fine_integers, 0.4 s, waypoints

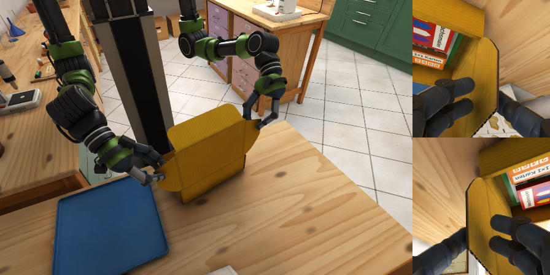R 623 -63 970, 12 63 -77, -98 19 0, 14, tips 0 -15 145, 12 17 146, -12 14 147. L 570 249 970, 32 -56 -77, 87 50 0, 13, tips 0 15 145, 12 -15 147, -12 -14 147. Base. Camera 993 -71 1407, -68 26 -69, 39 92 -5
62291,-6302,96983,-16182,19615,5847,1372,0,-1508,14545,1151,1717,14631,-1152,1431,14679,56989,24914,97044,12495,21645,-4585,1250,0,1514,14537,1152,-1468,14684,-1151,-1425,14673,0,0,0

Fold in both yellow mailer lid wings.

61365,-6126,96969,-14028,20726,5158,157,0,-1056,14563,1151,1089,14683,-1151,739,14681,56130,24515,97055,10262,22435,-3811,15,0,1047,14549,1151,-544,14692,-1151,-878,14691,7,-10,-2
